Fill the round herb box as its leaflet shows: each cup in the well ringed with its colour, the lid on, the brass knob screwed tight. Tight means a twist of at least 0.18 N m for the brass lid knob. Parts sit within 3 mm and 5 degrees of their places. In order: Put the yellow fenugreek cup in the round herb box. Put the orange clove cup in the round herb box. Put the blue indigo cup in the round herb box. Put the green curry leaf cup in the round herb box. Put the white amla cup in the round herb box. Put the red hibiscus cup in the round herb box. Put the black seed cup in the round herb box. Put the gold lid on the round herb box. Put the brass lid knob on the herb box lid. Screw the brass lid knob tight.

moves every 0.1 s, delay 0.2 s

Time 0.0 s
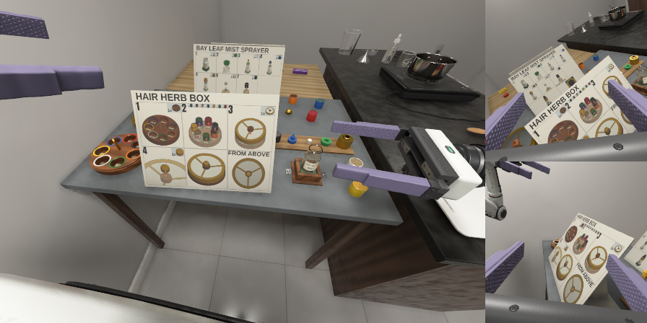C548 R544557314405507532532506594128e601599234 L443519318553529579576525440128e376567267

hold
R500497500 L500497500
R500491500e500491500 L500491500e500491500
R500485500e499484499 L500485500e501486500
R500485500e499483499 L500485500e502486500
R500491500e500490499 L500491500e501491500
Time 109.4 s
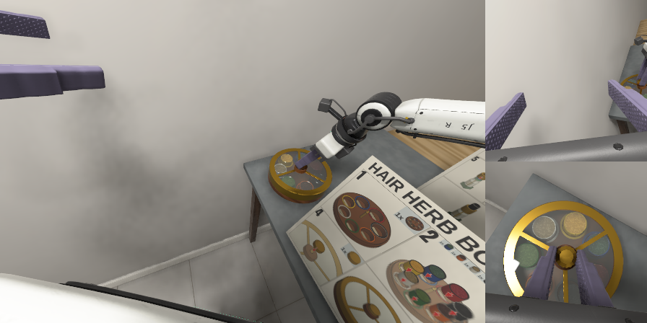C548 R550609350475591533579500561031e612526272 L443519318553529580576525440128e376567268

R502502501500534499500
R503502501500534499500
R503502500500534499500
R503502500500534500500
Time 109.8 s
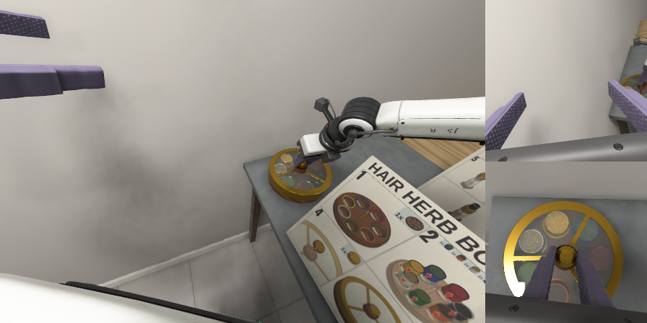C548 R550609350494591541599500514031e607520275 L443519318553529580576525440128e376567268

R503502500499534500500e473497516
R503502500499534499500
R503502500500533500500
R502502499500529500500
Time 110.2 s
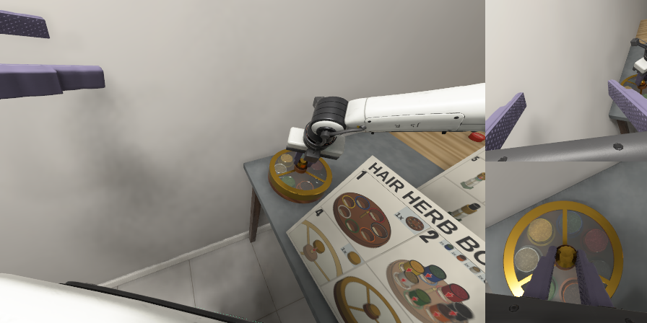C548 R550609350517591537591500458031e594518283 L443519318553529580576525440128e376567268

R502502499500522499520
R502502500500512500500
hold
R502502500499501500500
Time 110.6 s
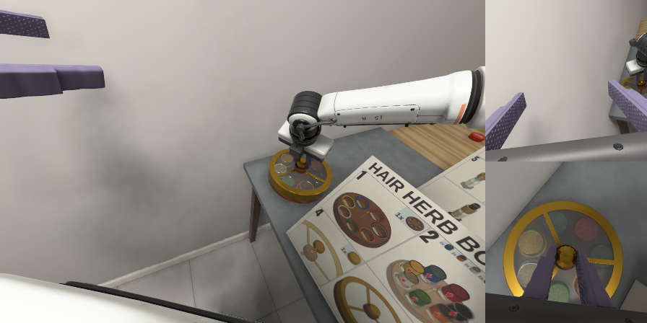C548 R551609349528591531574500432031e587519286 L443519318553529580576525440128e376567268

R500500500499499500500
R498500499495492504500
R499501499490484508500
R500501499486476509500
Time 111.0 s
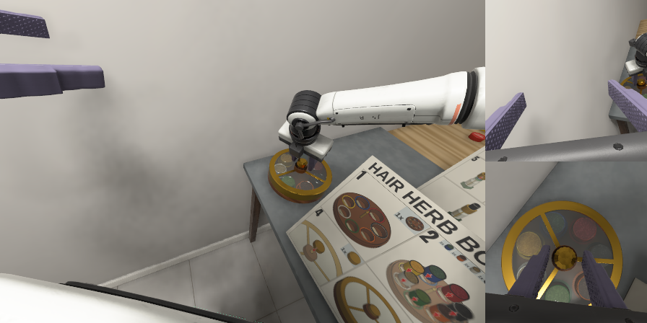C548 R551610349527592529574499433051e586519286 L443519318553529579576525440128e376567268

R499501500485468509500
R499501500487458506500
R500501499491450502500
R499500499495447500500
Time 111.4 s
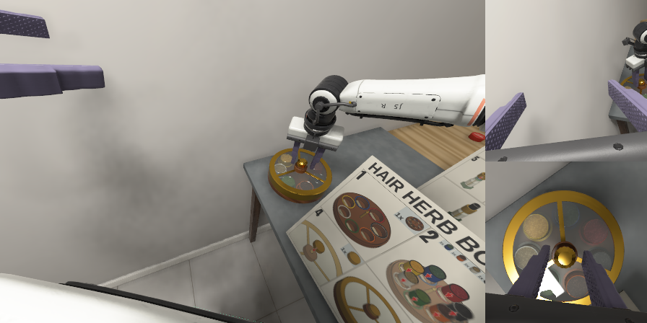C548 R551610349506599516595499468051e594523284 L443519318553529579576525440128e376567268

R499500500497446500500
R500500500498445500500
R500500500498445499500e497504502
R500501500499446498500
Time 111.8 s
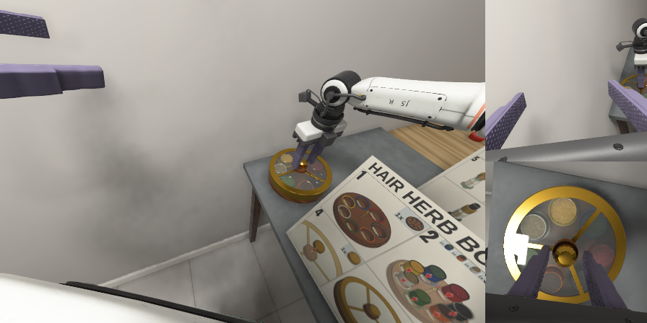C548 R550610349495600508584500555051e596529283 L443519318553529579576525440128e376567268

R499500500499446499500
R500500500499445499500
R500500500500445498500
R500501500500445498500
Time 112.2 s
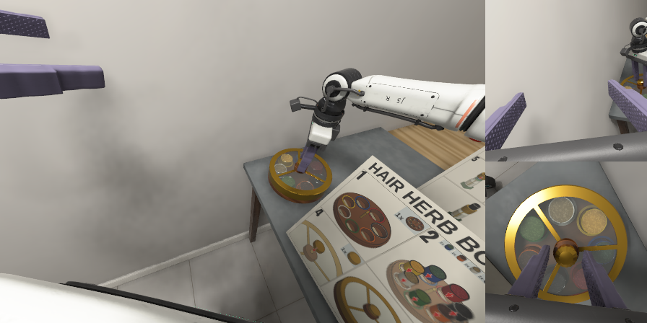C548 R550610349493600501517500599051e594531285 L443519318553529579576525440128e376567268

R500500500500446498500
R500500500501446499500
R500500500501445499500
R500500500501445498500
